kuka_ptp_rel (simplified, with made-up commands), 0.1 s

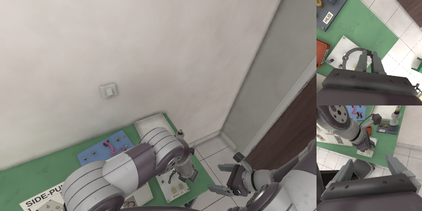R joints 53 5 37 132 64 44 15, 266 -234 256, 36 55 -75, 79 -61 -7, 94. L joints -51 32 50 79 75 -2 122, 339 -148 98, 23 -23 -95, -58 -81 6, 17. Torso joints 813. Base. Camera 23 -1 893, 72 1 -70, 1 -100 0

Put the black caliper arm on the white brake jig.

L: PTP_REL {A1 0.44, A2 1.14, A3 -4.17, A4 3.91, A5 -1.89, A6 0.97, A7 -2.21}
L: GRIP(0.0)
